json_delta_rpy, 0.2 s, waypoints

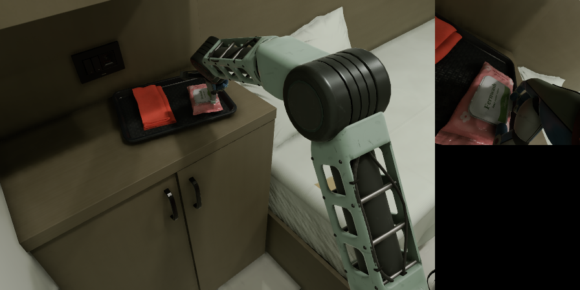R 677 -702 909, 0 -1 -100, 9 -100 1, 28, tips 13 13 90, 13 70 91, 5 37 62, -8 34 55, -18 33 50. Camera 506 140 1481, 15 -73 -67, -99 -15 -5

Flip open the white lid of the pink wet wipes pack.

{"arm": {"position": {"x": 0.4, "y": 0.7, "z": -7.3}, "rotation": {"roll": 1.3, "pitch": 0.5, "yaw": 0.1}, "grip": 0.16, "thumb": {"thumb_x": 0.1, "thumb_y": 3.7, "thumb_z": 0.0}, "index": {"index_x": 0.0, "index_y": -5.3, "index_z": 0.2}, "middle": {"middle_x": 0.0, "middle_y": 0.1, "middle_z": -4.1}, "ring": {"ring_x": 0.0, "ring_y": 0.0, "ring_z": -3.0}, "little": {"little_x": 1.0, "little_y": 0.0, "little_z": -2.0}}}
